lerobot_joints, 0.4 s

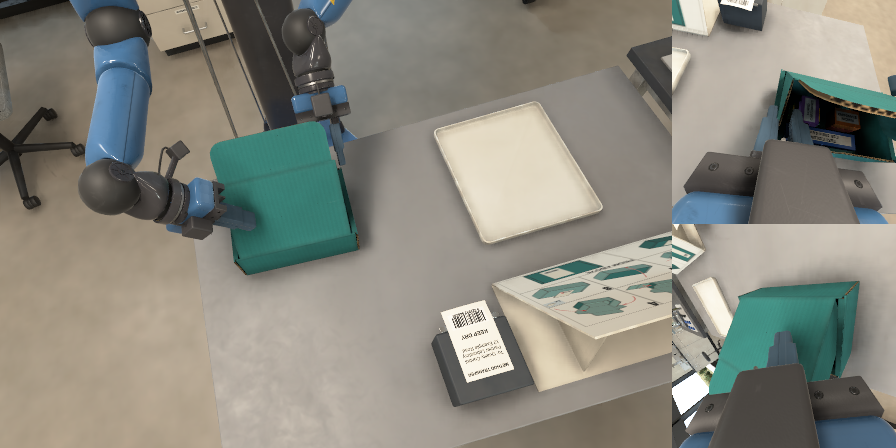R joints 0 11 88 38 -97 5, 505 -77 149, 0 62 -79, 0 -79 -62, 0. L joints -39 -24 112 -42 -51 58, 416 90 136, 80 1 -60, 3 -100 2, 18. Torso joints 798. Base. Camera 862 73 805, -43 0 -90, 19 98 -10
{"right_j1.pos": -0.2, "right_j2.pos": 11.1, "right_j3.pos": 87.7, "right_j4.pos": 38.4, "right_j5.pos": -96.9, "right_j6.pos": 5.3, "right_grip.pos": 0, "left_j1.pos": -39.4, "left_j2.pos": -24.1, "left_j3.pos": 112.4, "left_j4.pos": -41.9, "left_j5.pos": -50.9, "left_j6.pos": 57.8, "left_grip.pos": 20, "t1.pos": 798.4, "forward.pos": 0.0, "left.pos": 0.0, "turn_left.pos": 0.0}

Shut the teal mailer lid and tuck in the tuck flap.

{"right_j1.pos": -0.1, "right_j2.pos": 11.1, "right_j3.pos": 87.6, "right_j4.pos": 38.4, "right_j5.pos": -96.9, "right_j6.pos": 5.2, "right_grip.pos": 0, "left_j1.pos": -30.9, "left_j2.pos": -27.7, "left_j3.pos": 121.9, "left_j4.pos": -24.8, "left_j5.pos": -55.5, "left_j6.pos": 40.1, "left_grip.pos": 20, "t1.pos": 798.4, "forward.pos": 0.0, "left.pos": -0.1, "turn_left.pos": 0.0}
